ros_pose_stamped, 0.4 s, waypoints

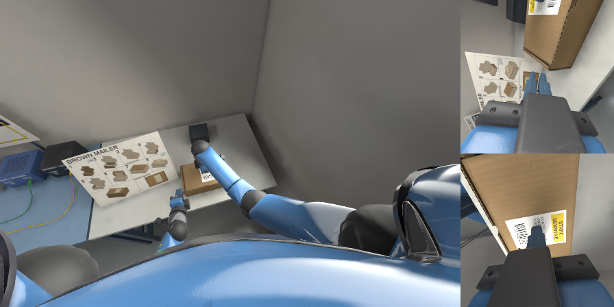R 501 72 96, 3 0 -100, 99 16 3, 0. L 383 203 126, 84 13 -53, -52 -9 -85, 9. Base. Camera 98 -8 901, 52 -6 -85, -12 -99 0
right_pose: {position: {x: 0.5010, y: 0.0723, z: 0.0962}, orientation: {x: 0.647, y: 0.763, z: 0.010, w: 0.011}}
right_gripper: {position: 0.0000}
left_pose: {position: {x: 0.3828, y: 0.2031, z: 0.1259}, orientation: {x: -0.667, y: 0.566, z: -0.315, w: 0.368}}
left_gripper: {position: 0.0085}
base: {forward: 0.0000, left: 0.0000, turn_left: 0.000}

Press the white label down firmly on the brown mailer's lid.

right_pose: {position: {x: 0.5012, y: 0.0705, z: 0.1059}, orientation: {x: 0.647, y: 0.762, z: 0.016, w: 0.014}}
left_pose: {position: {x: 0.3831, y: 0.2028, z: 0.1258}, orientation: {x: -0.667, y: 0.566, z: -0.315, w: 0.368}}
left_gripper: {position: 0.0093}
base: {forward: 0.0003, left: -0.0002, turn_left: 0.000}
